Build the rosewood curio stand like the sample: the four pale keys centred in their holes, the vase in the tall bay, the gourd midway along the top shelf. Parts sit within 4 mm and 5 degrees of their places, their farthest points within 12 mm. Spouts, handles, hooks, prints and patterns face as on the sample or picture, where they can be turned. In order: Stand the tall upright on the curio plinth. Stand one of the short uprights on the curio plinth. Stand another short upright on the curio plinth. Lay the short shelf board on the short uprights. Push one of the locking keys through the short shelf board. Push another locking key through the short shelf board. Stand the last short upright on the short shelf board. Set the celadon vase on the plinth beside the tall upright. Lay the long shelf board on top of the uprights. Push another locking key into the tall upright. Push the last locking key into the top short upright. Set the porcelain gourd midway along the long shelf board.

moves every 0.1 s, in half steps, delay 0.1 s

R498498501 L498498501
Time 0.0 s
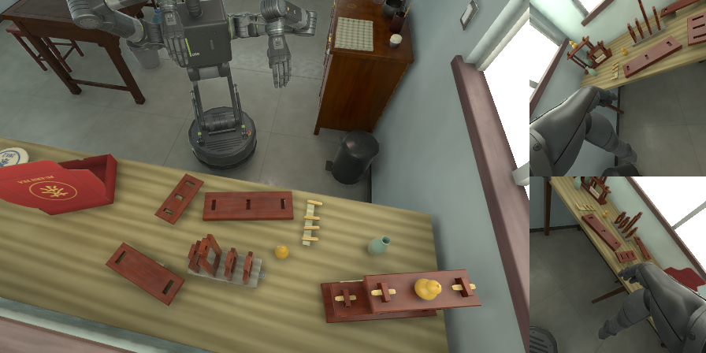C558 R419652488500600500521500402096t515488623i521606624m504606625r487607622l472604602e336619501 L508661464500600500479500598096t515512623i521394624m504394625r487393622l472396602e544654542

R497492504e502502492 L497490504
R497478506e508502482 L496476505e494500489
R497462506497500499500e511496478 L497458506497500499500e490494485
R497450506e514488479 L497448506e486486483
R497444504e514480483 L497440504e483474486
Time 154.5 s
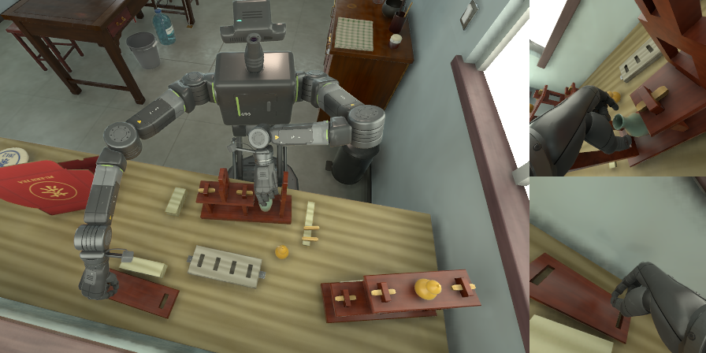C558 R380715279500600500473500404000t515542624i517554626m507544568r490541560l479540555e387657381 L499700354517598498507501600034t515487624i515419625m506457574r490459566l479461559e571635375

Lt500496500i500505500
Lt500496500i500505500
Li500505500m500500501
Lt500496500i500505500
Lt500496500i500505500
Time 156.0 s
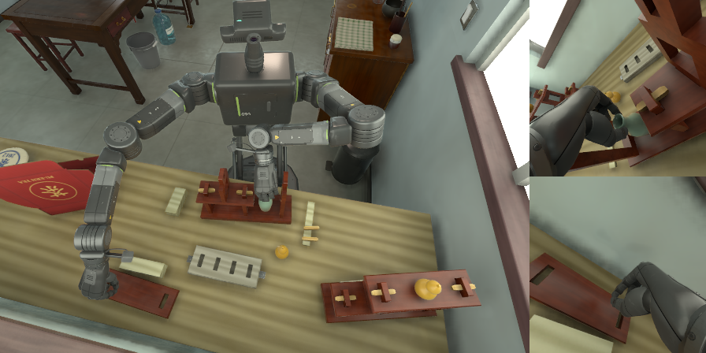C558 R380715279500600500473500404000t515542624i517554626m507544568r490541560l479540555e387657381 L499700354517598498507501600009t515472625i516438626m506457575r490459566l479461559e571635375

Lt501488497i502511497l501500497
L503496501i501510497m500500497r500500497
L504494503m500500497r500500497l501499497
L502492504m500500497
L503494505m500500497r500500497
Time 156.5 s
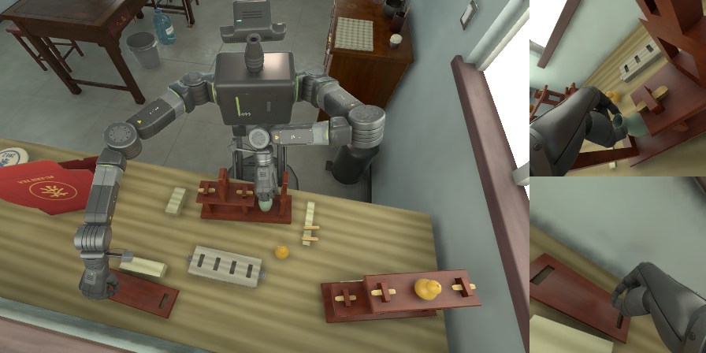C558 R380715279500600500473500404000t515542624i517554626m507544568r490541560l479540555e387657381 L500700354517598498507501600008t515471624i516440625m506456571r490459562l479461556e571635375

L501496506m500500497r500499497l500500498
L503500505
L502502504m500500497r500499497l500500498
L502504504
Lm500500497r499499498l500499499
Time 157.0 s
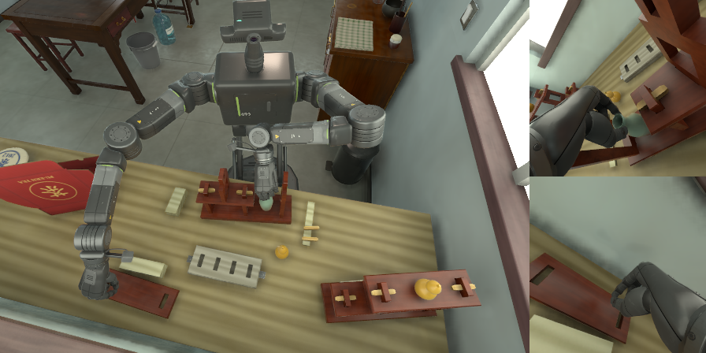C558 R380715279500600500473500404000t515542624i517554626m507544568r490541560l479540555e387657381 L500700354517598498507501600008t515471624i516440625m506456567r490459558l479460553e571635375

hold
hold
R504498503t500498500i500502500m500500501r500500501 Lt501495499i501505499
R505498502t499478504i498522504m500500503r500500502l500500502 L503494501t500501500i500501500m500500501r501500500l500501500
R507500501t499459503i498539502m500500505r500498503l500498503 L503474501i500499500
R507500501t500452499i499545498m500500505r500498504 L503448505t500502500i500499500
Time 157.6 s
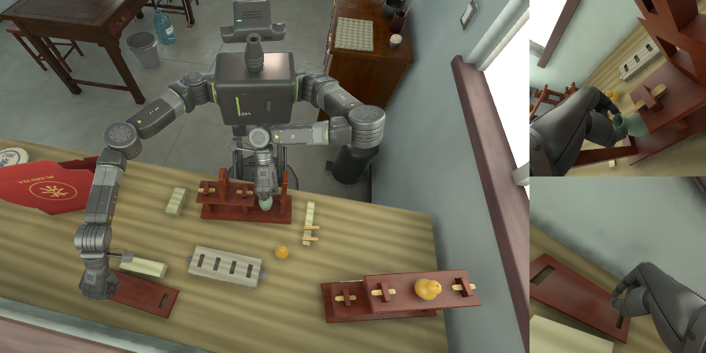C558 R381715279500600500473500404000t514538625i516558627m507544569r490541561l479540555e387657381 L500700354518598498507501600009t515472624i516439626m506456564r490458556l478459551e571635375

R508500502t501465496i500531495m500500502l500499503 L502420520t500502500i500498500e505452522
R506500503t501482496m499500502r500500502 L500400538t500502500i500498500
R506500503i500505498 L500392555t500508500i500490500m500501503r499500503l501500502
R505498502t500499500m500500501r500501501l500501501 L500394564t500514500i500483499m500500505r499501504l501501505
R509500500i500503499 L503398569t500515500i500482499m500500504r500503505l500500504
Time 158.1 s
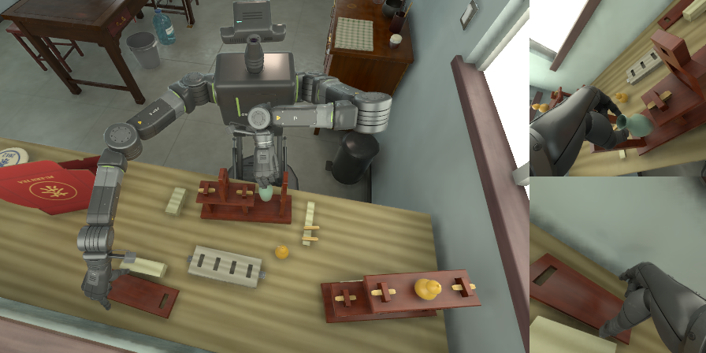C558 R382716279500600500473500404067t515490624i515600625m506543574r491539565l479538559e387658381 L500684359517598498507501600015t515476625i515435626m506456565r491458556l478460551e572624381

R509500500 L509400570t500508500i500490500m500500506r500501505l500500503e504436545
R509502500 L527404563501498502500t500501500m500500505r500501505l500500502e526430565
R507500501 L549408553i500501500r500499503e550446571
R508502502 L579426532503496505500r500500502l500500502e582486562
R507500501 L601448509502496508500m500500501r500500502
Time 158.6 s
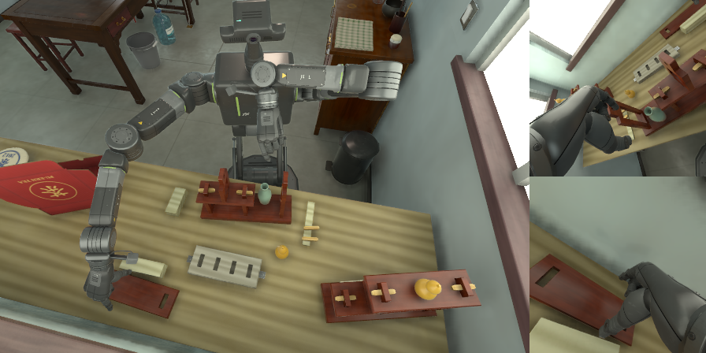C558 R383717278500600500473500404067t515490624i515601625m506543574r491540566l478539560e388658380 L504658375517599498506501600036t515488625i515418626m506457573r490460565l478461557e577609394

R509502500 L618472486502494508500l500500502
R508500498 L620488473501496506500r500500501
R507502501 L618496470501496506500l501500501
R505500502 L617498468499496507500e591570558
R505500502 L617498468499494507500
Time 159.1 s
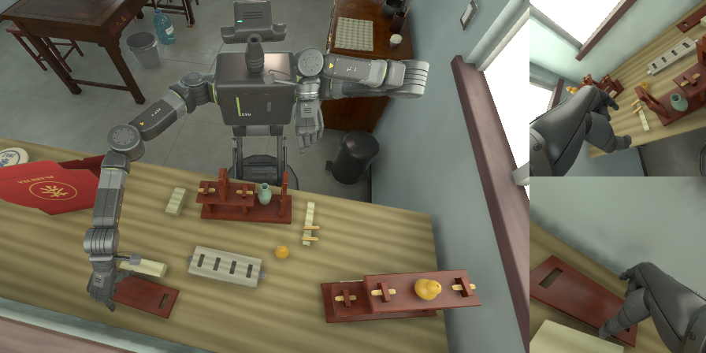C558 R385718278500600500473500404067t515490624i515601625m506543574r491540566l478539560e389659379 L530651373510599500503500600035t515488625i515419625m506457574r490460566l478461559e603621406

R505500502 L619498467499494507500
R507502501 L618504465499494507500
R507502501 L614510463499496507500
R507502501 L607526458500496504500
R505502502498500501500 L594544451500496504500
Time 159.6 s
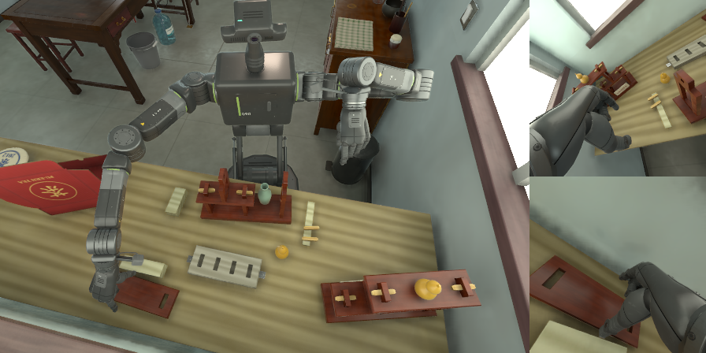C558 R386719277500600500473500404067t515490624i515601625m506543574r491540566l478539560e390659379 L559652364503600500499500600035t515488625i515419625m506457574r490460566l479461559e620639421

R504502500 L572570447499496503500
R504500500 L548588446499498503500
R506500499 L524598448
R504502500 L509604450
R504502500 L501608452
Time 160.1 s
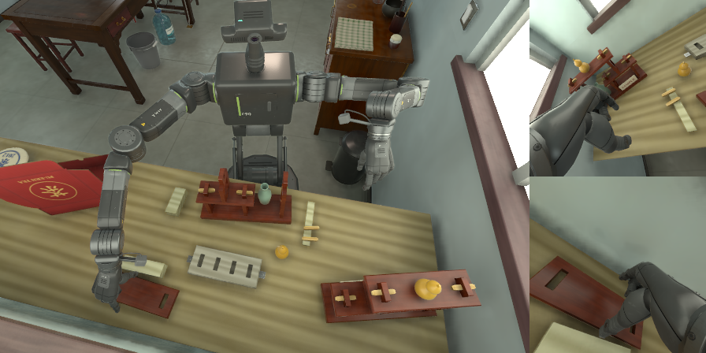C558 R388719277500600500473499404067t515490624i515601625m506543574r491540566l478539560e390659379 L574667352500600501497499600035t515488625i515419625m506457574r490460566l479461559e625651428

R503502501 L499608453
R504500503 L497606454e497516481
R504500503 L497606454e494514476
R503500501 L496608455e490514469
R503500501 L497606461
